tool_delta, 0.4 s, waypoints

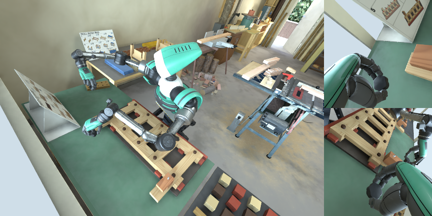R -394 682 931, 0 100 -1, 73 -1 -68, 28, tips 15 26 124, 25 70 125, 6 68 125, -10 43 56, -22 42 51. L -275 751 584, -1 100 -2, 99 2 17, 29, tips 16 -25 124, 23 -70 125, 6 -68 125, -10 -43 56, -22 -42 51. Base. Camera 849, 11 65 75, 99 -16 0

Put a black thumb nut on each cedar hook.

R495520507500500481485t504532488i497481494m500484494r500500500l500500500 L438555478498499447485t502466487i498519494m500517493r500500500l500500500 B500500500
